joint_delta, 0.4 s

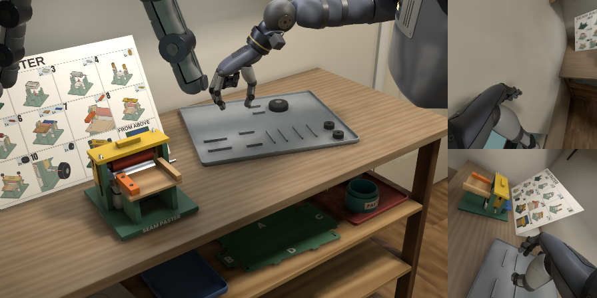R joints -25 55 8 121 44 -53 14, 408 -372 126, 1 0 -100, 99 16 1, 43, tips 15 18 125, 24 76 125, 7 76 126, -10 41 66, -22 39 60. L joints 10 83 36 112 88 -101 18, 397 463 514, 0 0 -100, -100 0 0, 96, tips 15 12 123, 21 -106 124, 4 -106 125, -13 -107 122, -28 -104 102. Torso joints 811. Base. Camera 282 738 619, 12 -87 -48, -99 -12 -4

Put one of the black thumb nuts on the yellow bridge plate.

R233525698454813628090499t500500500i500500500m500500500r500500500l500500499 L500500501500500499500500 B500500500
